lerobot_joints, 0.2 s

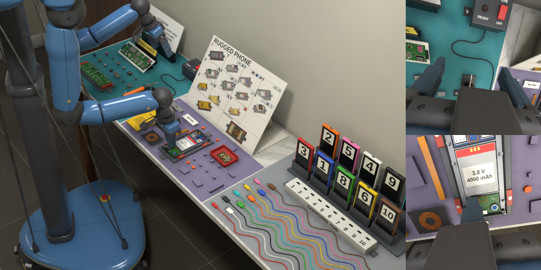R joints -8 -13 106 2 -86 -18, 371 -166 831, 11 5 -99, 44 -90 1, 0. L joints 9 -14 130 0 -96 18, 399 270 968, 34 6 -94, 45 -89 11, 94. Torso joints 769. Base. Camera 189 -1775 2235, 14 75 -65, 98 -18 0
{"right_j1.pos": -8.0, "right_j2.pos": -13.4, "right_j3.pos": 106.4, "right_j4.pos": 1.9, "right_j5.pos": -86.3, "right_j6.pos": -18.5, "right_grip.pos": 0, "left_j1.pos": 9.4, "left_j2.pos": -14.0, "left_j3.pos": 129.9, "left_j4.pos": 0.0, "left_j5.pos": -96.0, "left_j6.pos": 18.4, "left_grip.pos": 100, "t1.pos": 768.8, "forward.pos": 0.0, "left.pos": 0.0, "turn_left.pos": 0.0}

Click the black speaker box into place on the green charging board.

{"right_j1.pos": -7.8, "right_j2.pos": -13.2, "right_j3.pos": 105.1, "right_j4.pos": 2.2, "right_j5.pos": -85.4, "right_j6.pos": -18.7, "right_grip.pos": 0, "left_j1.pos": 9.1, "left_j2.pos": -13.5, "left_j3.pos": 129.7, "left_j4.pos": -0.2, "left_j5.pos": -96.4, "left_j6.pos": 18.6, "left_grip.pos": 100, "t1.pos": 767.4, "forward.pos": 0.0, "left.pos": 0.1, "turn_left.pos": 0.0}
